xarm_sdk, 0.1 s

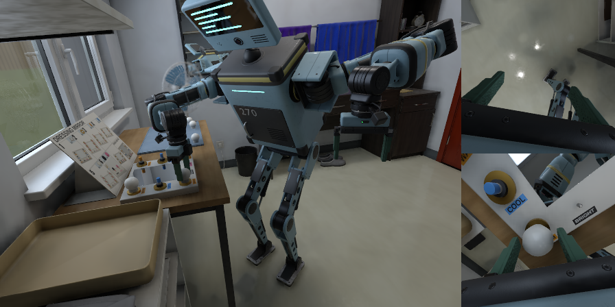R 494 -63 72, 0 1 -100, -85 -52 0, 63. L 237 460 172, -1 1 -100, 41 -91 -1, 110. Base. Camera 927 646 474, -64 -66 -39, -69 72 -9
right.set_servo_cartesian([494.2, -62.7, 72.0, -179.9, 0.6, -58.6])
right.set_gripper_position(489)
left.set_servo_cartesian([237.3, 460.0, 171.7, -179.5, 0.4, 24.3])
left.set_gripper_position(850)
base.move(0.0, 0.0, 0.0)

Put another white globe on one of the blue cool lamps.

right.set_servo_cartesian([493.6, -65.6, 100.0, -179.8, 0.6, -58.6])
left.set_servo_cartesian([237.2, 460.1, 171.7, -179.4, 0.4, 24.3])
